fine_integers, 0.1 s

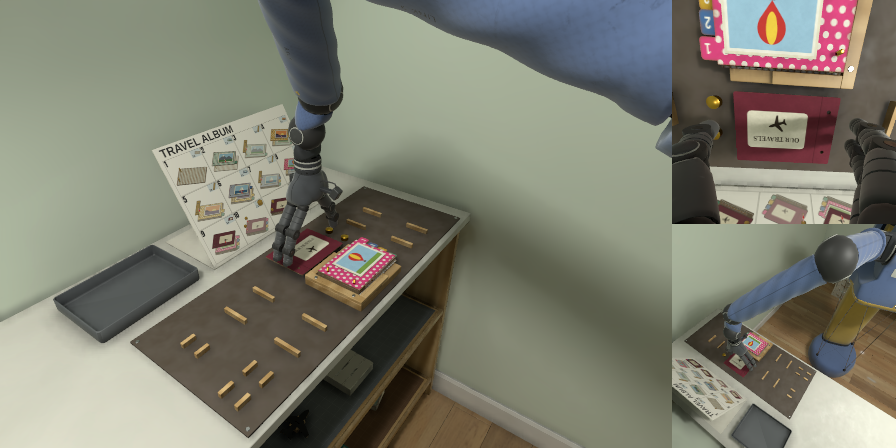R 666 -792 53, 1 1 -100, 34 94 1, 152, tips 0 -95 174, 15 93 176, -15 93 176. Base. Camera 358 16 633, 24 -81 -53, -96 -29 0
66558,-79158,5312,5437,30830,183,15230,0,-9535,17428,1517,9347,17606,-1517,9337,17617,0,0,0

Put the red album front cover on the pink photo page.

66529,-78956,4350,5431,30833,184,15230,0,-9547,17421,1517,9358,17597,-1517,9401,17575,0,2,-1
